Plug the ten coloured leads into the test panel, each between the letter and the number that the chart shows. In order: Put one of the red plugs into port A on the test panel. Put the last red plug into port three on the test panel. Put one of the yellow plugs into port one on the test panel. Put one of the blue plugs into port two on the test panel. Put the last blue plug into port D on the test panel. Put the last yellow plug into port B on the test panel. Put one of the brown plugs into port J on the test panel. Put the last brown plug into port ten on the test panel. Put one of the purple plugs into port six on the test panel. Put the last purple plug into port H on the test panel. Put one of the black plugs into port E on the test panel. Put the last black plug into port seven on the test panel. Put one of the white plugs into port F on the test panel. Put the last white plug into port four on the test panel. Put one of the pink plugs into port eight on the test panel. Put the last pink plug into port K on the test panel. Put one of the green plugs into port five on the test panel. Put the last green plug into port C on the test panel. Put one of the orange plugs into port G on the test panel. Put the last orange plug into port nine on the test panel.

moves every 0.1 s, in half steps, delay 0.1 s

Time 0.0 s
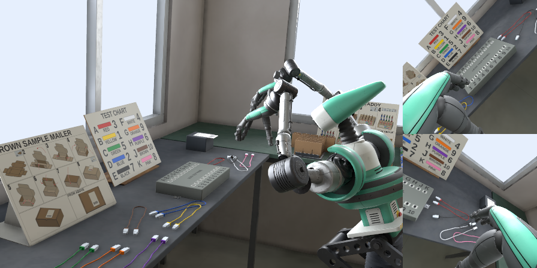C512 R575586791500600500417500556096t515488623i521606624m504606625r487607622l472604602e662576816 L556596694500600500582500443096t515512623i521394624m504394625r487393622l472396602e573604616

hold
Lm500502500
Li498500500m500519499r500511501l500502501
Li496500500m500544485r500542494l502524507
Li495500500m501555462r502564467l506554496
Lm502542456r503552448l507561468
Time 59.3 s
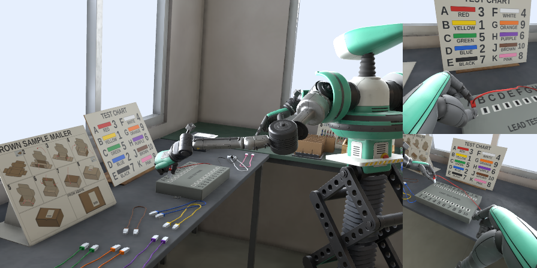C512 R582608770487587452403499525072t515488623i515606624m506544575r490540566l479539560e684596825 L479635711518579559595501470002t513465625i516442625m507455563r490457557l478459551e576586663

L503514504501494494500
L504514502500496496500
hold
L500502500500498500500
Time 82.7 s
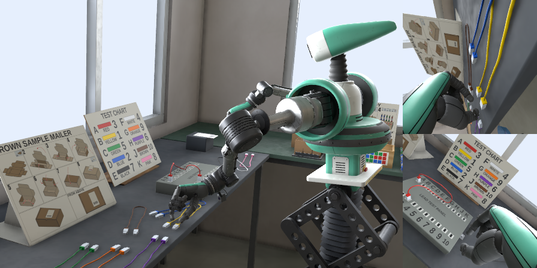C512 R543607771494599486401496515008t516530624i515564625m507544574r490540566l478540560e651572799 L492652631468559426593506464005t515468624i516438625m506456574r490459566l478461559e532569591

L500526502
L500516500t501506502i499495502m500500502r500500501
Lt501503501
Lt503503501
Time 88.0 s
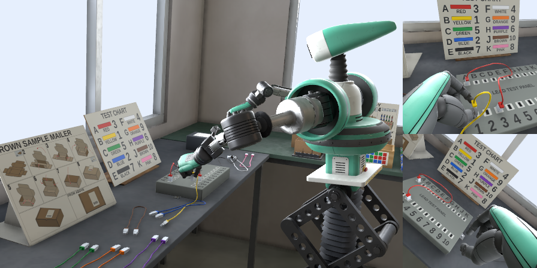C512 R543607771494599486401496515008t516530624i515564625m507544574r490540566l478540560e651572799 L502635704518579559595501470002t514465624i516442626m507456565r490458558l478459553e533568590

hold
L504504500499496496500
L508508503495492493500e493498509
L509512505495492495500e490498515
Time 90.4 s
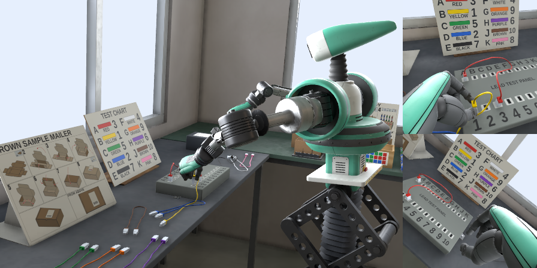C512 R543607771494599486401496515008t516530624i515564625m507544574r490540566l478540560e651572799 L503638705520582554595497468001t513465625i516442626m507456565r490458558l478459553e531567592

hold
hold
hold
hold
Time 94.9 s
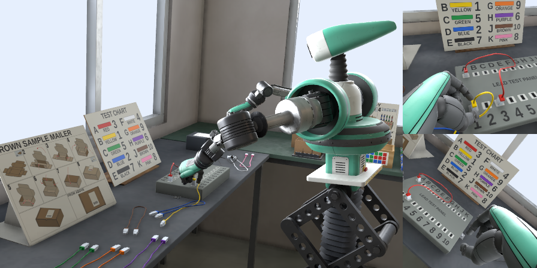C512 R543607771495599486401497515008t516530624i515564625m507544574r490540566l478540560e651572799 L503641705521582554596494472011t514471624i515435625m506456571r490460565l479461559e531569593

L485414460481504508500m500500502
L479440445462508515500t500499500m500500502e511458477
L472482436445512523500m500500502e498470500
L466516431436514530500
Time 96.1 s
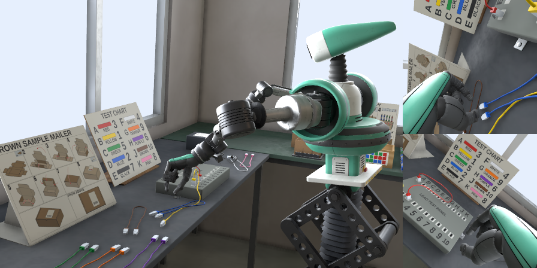C512 R543607771495599486401497515008t516530624i515564625m507544574r490540566l478540560e651573799 L484639663466582454585506448009t515470624i515435625m506457574r490460566l479461559e529561595

L478530447458512531500
L486536468473508519500
L494540485e498528514
L499528496496500501500e499520510
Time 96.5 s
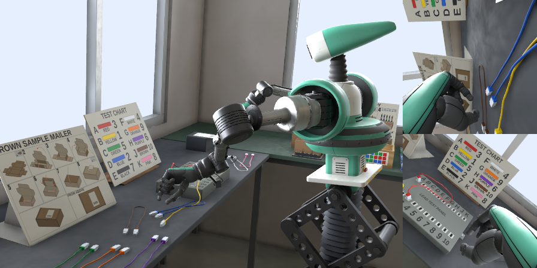C512 R543607771495599486401497515008t516530624i515564625m507544574r490540566l478540560e651573799 L479645653450561439580506441009t515470624i515435625m506457574r490460566l479461559e528565598

hold
hold
hold
L496514500504500499500t500498500i500502500
L492528499506500497500
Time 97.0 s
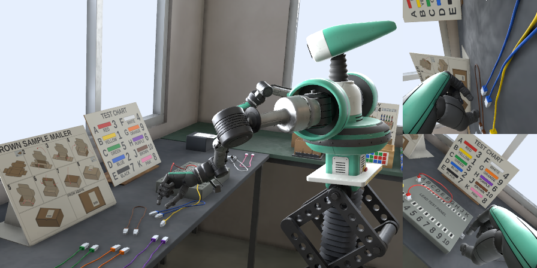C512 R543607771495599486401497515008t516530624i515564625m507544574r490540566l478540560e651572799 L479647653450560438580506441009t515470624i515435625m506457574r490460566l479461559e527567599

L494534499504500497500t500493498i501507498m500500498r500500498l500499499
L496530500504500497500t500501500i500501500m500500501r499500500l500499500
L498528500t500496499i500504499m500500499r500500499
L500524500t500502501i500498501m500500501r500500501l500500501
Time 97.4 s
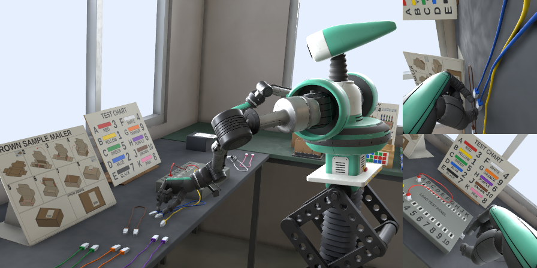C512 R543607771495599486401497515008t516530624i515564625m507544574r490540566l478540560e651572799 L478654653452564440581506441003t515466623i516440624m506457573r490460565l479461559e527570600

L502516500t500499500i500501500
Lt502495499i501505499m500500498r500500498l501500498
Lt503490497i502510496m500500497r500500497
Lm500500497
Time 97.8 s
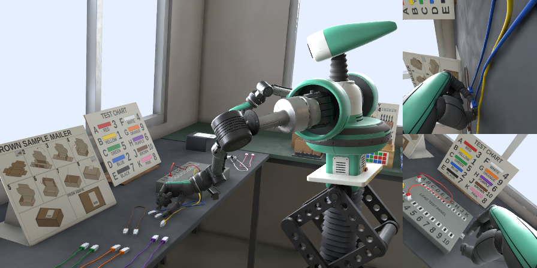C512 R543607771495599486401497515008t516530624i515564625m507544574r490540566l478540560e651572799 L478656653452564440581506441003t513466623i516440625m506457573r490460566l478461559e527571601

Lt503492498i502509497m500500497r500500497l501500498
Lt503491498i502510498m500500497r500500497l500500498
L500504498i502511497m500500497l500500498
L498504500t503490497m500500497r500500497l500500498
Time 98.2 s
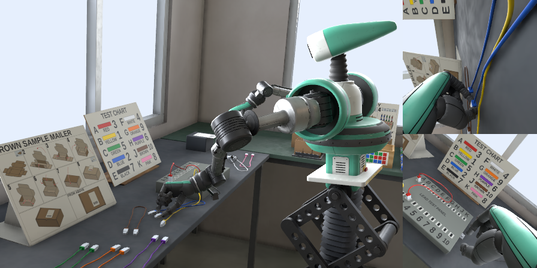C512 R543607771495599486401497515008t516530624i515564625m507544574r490540566l478540560e651572799 L478656653451564440581507441000t513464623i516441624m506456569r490460562l479460556e527571601

Lt503489497i502512496m500500497l500499498
L498504500
Lm500500497r500499498l500499498
L498500500
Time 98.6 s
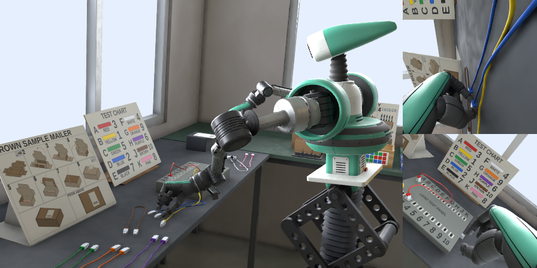C512 R543607771495599486401497515008t516530624i515564625m507544574r490540566l478540560e651572799 L478656653452564440581506441000t513464623i516442625m506456566r490460559l479460554e527571601

L498484498
L500462502t503488496m500499498r500499498l500499498e504480482
L508440517511498493500t502490497i501509497e507472477
R502498500 L520432535522496485500t502492497i501508497e507464475
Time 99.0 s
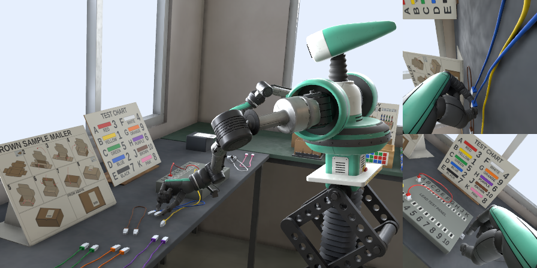C512 R543607771495599486401497515008t516530624i515564625m507544574r490540566l478540560e651572799 L478653654452564440581506441001t514464624i516442625m507456564r490459557l478459552e527569600

L531440560540492473500t501496499i500504499r499498500
L539456579551490464500t501495499m500500501l501500501
L543466588559490461500t501495499r500499501
L543466590561488461500t501494498i501506498
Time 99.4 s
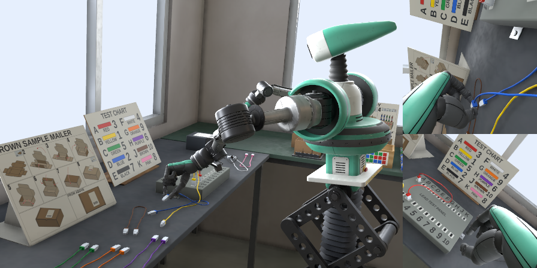C512 R543607771495599486401497515008t516530624i515564625m507544574r490540566l478540560e651572799 L484642665467584457584506447002t514465624i516441625m507455562r490457556l478458551e529564596

L543460588561488463500t501493498i501508498
L543454588563488465500t501491497i501509497r500500499
L544450586565488466500t501490497i502510497e505488491
L543450588565488466500t502489496i502512496l500500499e503492492
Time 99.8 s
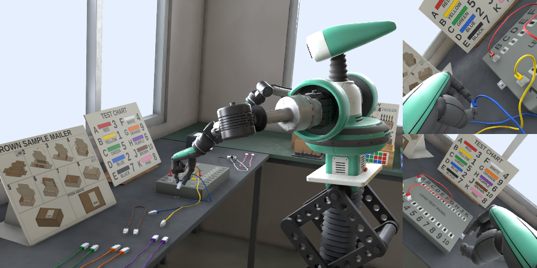C512 R543607771495599486401497515008t516530624i515564625m507544574r490540566l478540560e651572799 L493634685493600496590505457002t514465624i516441625m507455563r490457557l479458551e530563594

L543464588564490468500t502488496
L544488586564488472500t502487496i502513495m500500499
L539512577560488475500t502488496
L532530564551490480500
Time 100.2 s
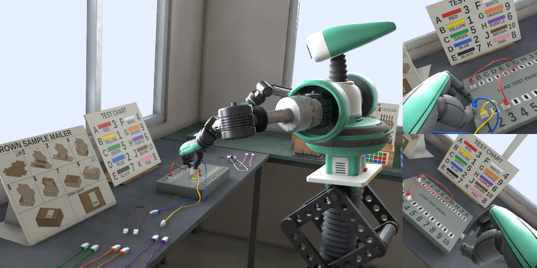C512 R543607771495599486401497515008t516530624i515564625m507544574r490540566l478540560e651573799 L503627705513591540594502466001t514464623i516441625m507455563r490457556l478458551e530564594

L519542539532496488500
L510544515
L502530500504500499500
L502514498t501492498i501508498
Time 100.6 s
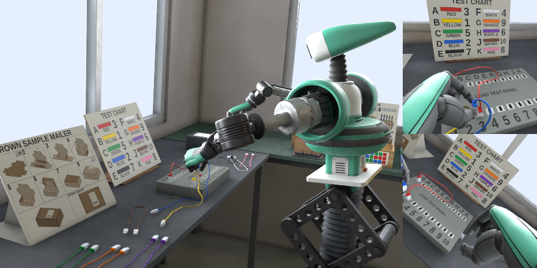C512 R543607771495599486401497515008t516530624i515564625m507544574r490540566l478540560e651572799 L508632715519577561595500470001t513464623i516442625m507455562r490457556l478458551e529571596

Lt501495499i500504499m500500501
Lr499500501l500500501
Lm500500502
Ll500501502
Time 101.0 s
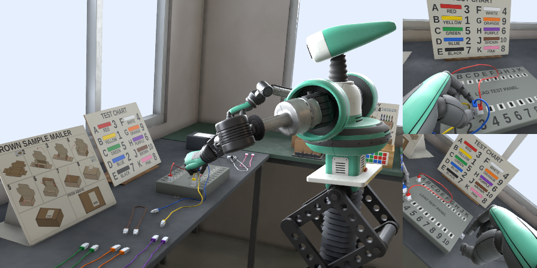C512 R543607771495599486401497515008t516530624i515564625m507544574r490540566l478540560e651572799 L508635715520576561595500470002t513465624i516441625m507455563r490457556l478458551e529572596

hold
hold
hold
hold
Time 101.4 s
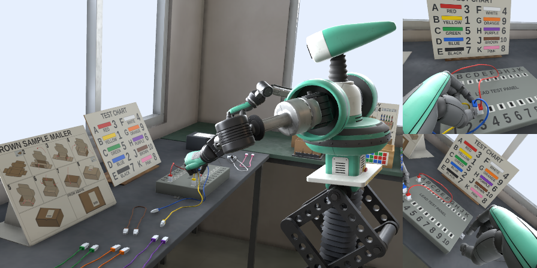C512 R543607771495599486401497515008t516530624i515564625m507544574r490540566l478540560e651572799 L508635715520576561595500470002t513465624i516441625m507455564r489457557l478459552e529572596

L495506493502498498500
L490512485502498496500
L490516483503498494500
L494514487502498496500
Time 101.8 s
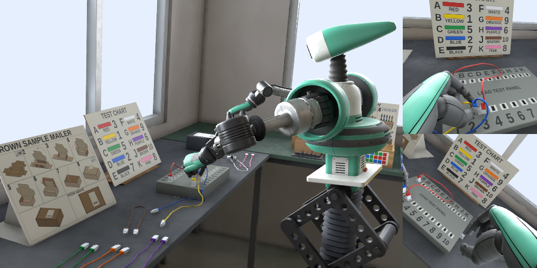C512 R543607771495599486401497515008t516530624i515564625m507544574r490540566l478540560e651572799 L507637713520576562596499471002t513465624i516441625m507455564r489457557l478459553e530572595

L499510494
hold
hold
hold
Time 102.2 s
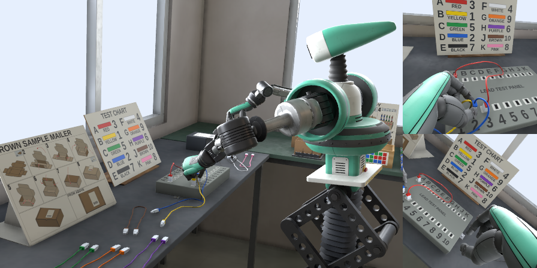C512 R543607771495599486401497515008t516530624i515564625m507544574r490540566l478540560e651572799 L506638712521575563596498471002t513465624i516441625m507455564r489457557l478459553e531573594

hold
hold
hold
hold
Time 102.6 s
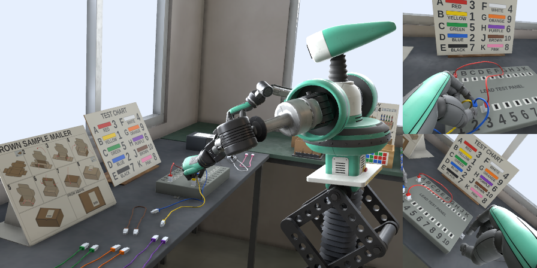C512 R543607771495599486401497515008t516530624i515564625m507544574r490540566l478540560e651572799 L506638712521575563596498471002t513465624i516441625m507455564r489457557l478459553e531573594

hold
hold
hold
L500502500502500498500
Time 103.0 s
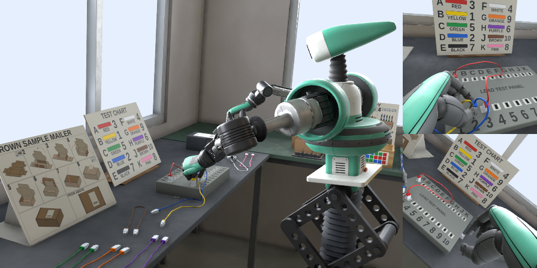C512 R543607771495599486401497515008t516530624i515564625m507544574r490540566l478540560e651572799 L506638712521575563596498471002t513465624i516441625m507455564r489457557l478459553e531573594

L498506500504498497500
L498510500
L500510500
L502512500
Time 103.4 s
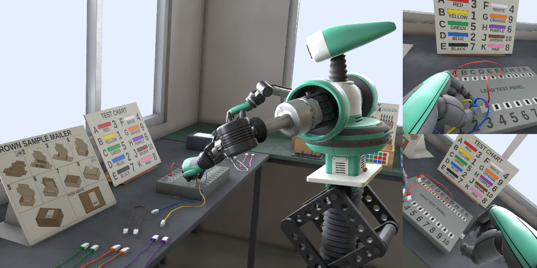C512 R543607771495599486401497515008t516530624i515564625m507544574r490540566l478540560e651572799 L506640712521573565596497472002t514465624i516441625m507455564r489457557l478459553e531574594

L500514498t499494498i501507498m500500501r500500501l501500500
Lt499493498i501508498r501500500
Lt502494498i501507498m500500499r500500499l501499499
Lt502493498i501508498
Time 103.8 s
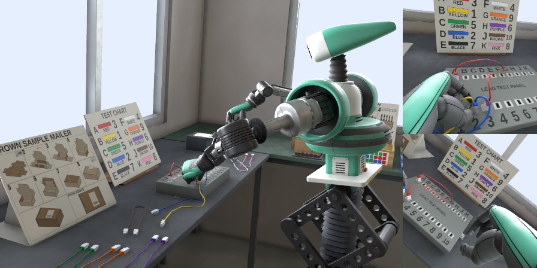C512 R543607771495599486401497515008t516530624i515564625m507544574r490540566l478540560e651572799 L506641712521573565596497472001t513464624i516442625m507455565r490457558l478459553e531575595

Lt502491497i501509497
Lt502486496i502513495
Lt503477491i504523490m500500501
Lt505467484i507531483
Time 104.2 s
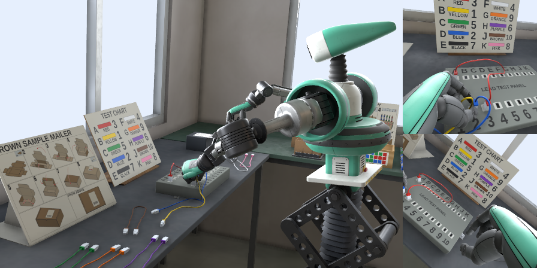C512 R543607771495599486401497515008t516530624i515564625m507544574r490540566l478540560e651572799 L506641712521573565596497472001t514465624i516442625m507455563r490457557l478458552e531575595

Li506531483m499500500
Lm500500499
L502504500i506531483r500499499l500500499
L502510500t505467484
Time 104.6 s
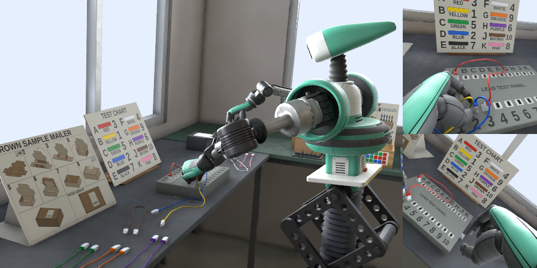C512 R543607771495599486401497515008t516530624i515564625m507544574r490540566l478540560e651572799 L506641712521573565596497472000t514464624i516443625m506455564r490457557l478458552e531575595

L502514500
L502516500
L502518500
L502522500
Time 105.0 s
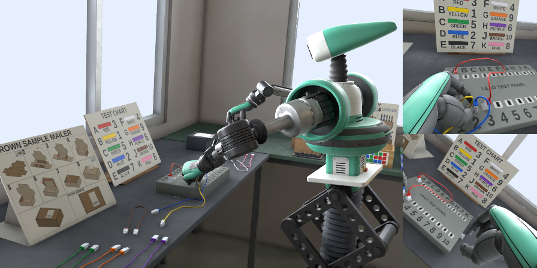C512 R543607771495599486401497515008t516530624i515564625m507544574r490540566l478540560e651572799 L507642712521573565596498472000t514463624i516443625m507455563r490457556l478458551e531575595

L502524502
L502522502
hold
hold
